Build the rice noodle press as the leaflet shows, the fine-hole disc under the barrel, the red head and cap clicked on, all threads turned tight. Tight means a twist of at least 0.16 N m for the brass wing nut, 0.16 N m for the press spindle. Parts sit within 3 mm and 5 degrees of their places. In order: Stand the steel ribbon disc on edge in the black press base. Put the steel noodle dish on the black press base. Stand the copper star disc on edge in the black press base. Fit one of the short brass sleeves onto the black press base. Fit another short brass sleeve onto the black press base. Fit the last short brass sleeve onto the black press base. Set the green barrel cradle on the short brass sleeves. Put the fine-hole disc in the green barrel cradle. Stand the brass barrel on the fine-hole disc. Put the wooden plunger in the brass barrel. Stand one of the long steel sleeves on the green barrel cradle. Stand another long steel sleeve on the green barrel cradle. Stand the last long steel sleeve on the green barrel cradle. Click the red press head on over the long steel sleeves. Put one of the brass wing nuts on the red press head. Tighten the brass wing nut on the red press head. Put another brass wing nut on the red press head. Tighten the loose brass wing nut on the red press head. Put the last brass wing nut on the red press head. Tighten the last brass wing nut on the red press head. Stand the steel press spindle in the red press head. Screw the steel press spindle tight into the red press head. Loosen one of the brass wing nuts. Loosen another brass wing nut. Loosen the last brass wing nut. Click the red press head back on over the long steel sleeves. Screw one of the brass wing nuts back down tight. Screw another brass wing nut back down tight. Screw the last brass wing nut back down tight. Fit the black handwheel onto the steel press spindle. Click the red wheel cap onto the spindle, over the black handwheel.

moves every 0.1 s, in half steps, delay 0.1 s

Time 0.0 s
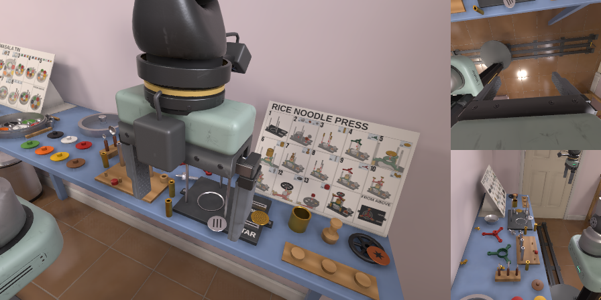C530 R494548296500600500591500460110e409467317

hold
R500492504502500501500
R501480510504498500500
R506490532512492500500
R514516562522484502460
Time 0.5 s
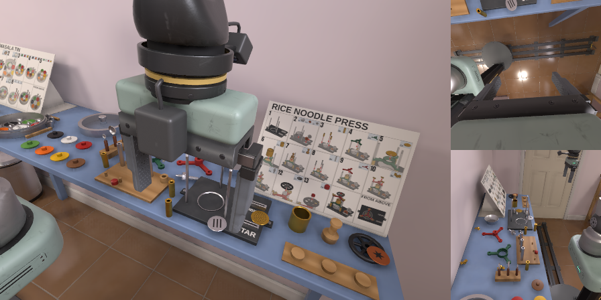C530 R494546297500600503592501461110e409467317

R517542588532478501460
R518554602538474499474
R519556607542474497500
R522558610544474496500
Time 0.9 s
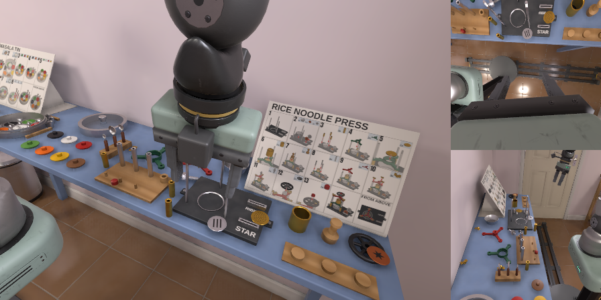C530 R498555317497596527597509479069e414468316

R522558610544476494500
R521558608543476491500
R520556606544478489500
R520556601542480488500e569536472
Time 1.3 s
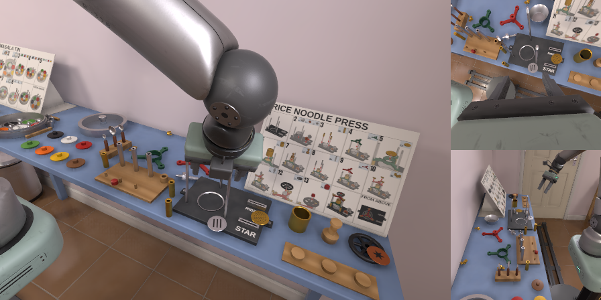C530 R503567341494583555600507501069e427472313

R516566578531486491500
R509578543518492494500
R504586516509498496500
R501588503504500498500
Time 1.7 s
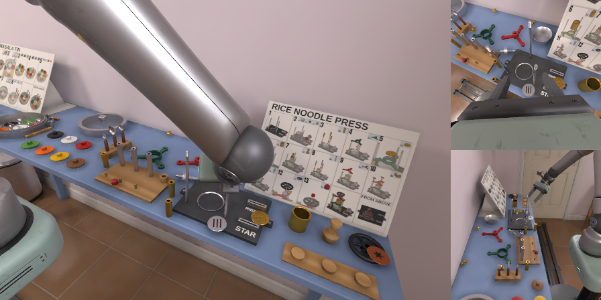C530 R506583355492571570599501511069e441481308

R498588499
R500588500
R500578500
R500562500
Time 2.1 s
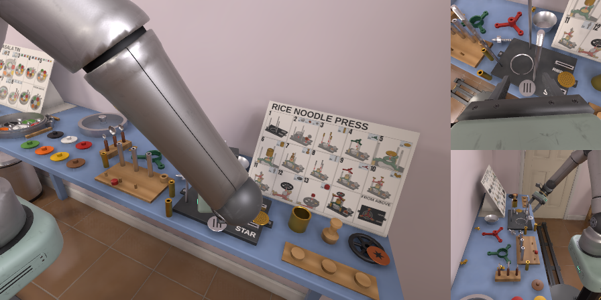C530 R506602355492570571599500511069e452490304

R500540500
R501518498
hold
hold
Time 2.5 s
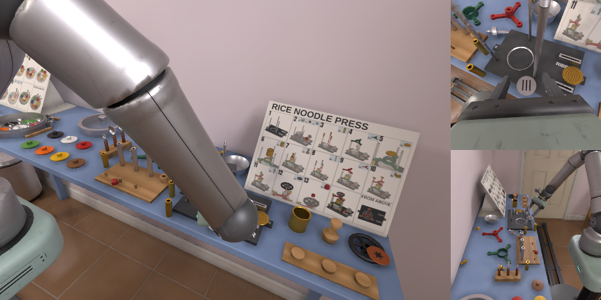C530 R506609355493570571599500511069e458495302

R500500500
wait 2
R498516499
R498532499
R498534499
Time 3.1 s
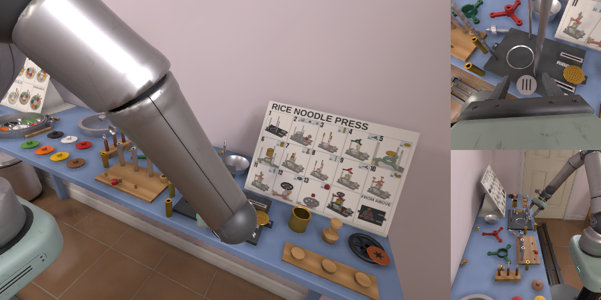C530 R506612355493571570599500511069e458496301

R500528500
R500518500
R500508500
hold
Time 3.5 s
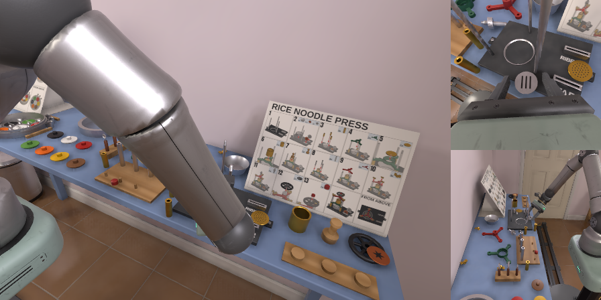C530 R506617355493571571599500511069e462500300

hold
R500502500499500502460
R500502500499500502460
R498502499500500500460
R497502501500500500490
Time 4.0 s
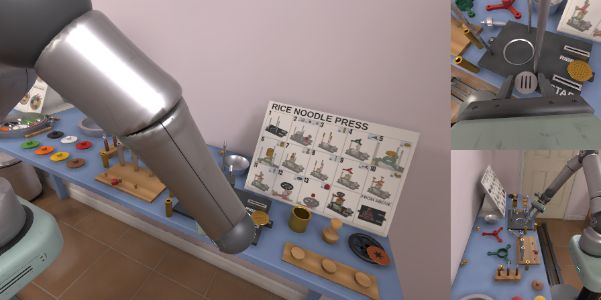C530 R506617355492571570599500511050e462500300

R500502500499500502490
R500502500500500500490
hold
hold
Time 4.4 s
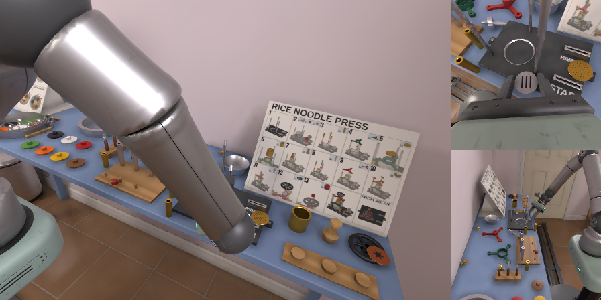C530 R506617355493571570599500511049e462500300

hold
hold
R500482500
R500460500
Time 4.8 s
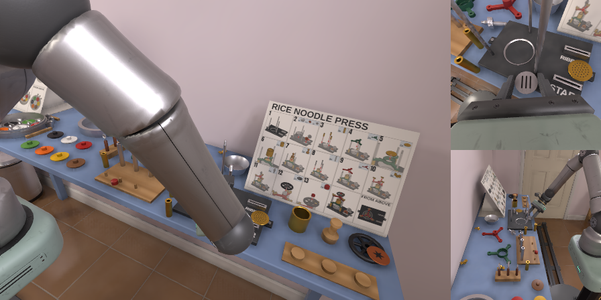C530 R506617355493570571599500510049e462500300

R499442502
R499434502
R500428500
R500428500
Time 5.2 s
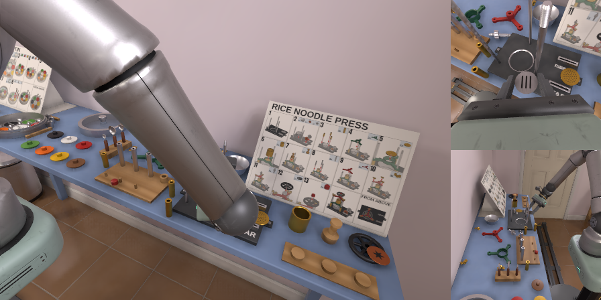C530 R506604355493571570599500510049e455493302

R500428500
R500428500
R500428500
R502430501499500502500
